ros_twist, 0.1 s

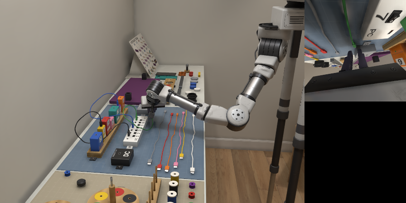R 782 -3 801, 19 -68 -71, 96 27 0, 16. Base. Camera 551 1435 1381, 15 -93 -34, -99 -15 -2

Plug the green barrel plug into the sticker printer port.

twist: {linear: {x: 0.003, y: 0.001, z: -0.053}, angular: {x: 0.00, y: 0.00, z: 0.00}}
gripper: {position: 0.016}
cmd_vel: {linear: {x: 0.000, y: 0.000}, angular: {z: 0.00}}
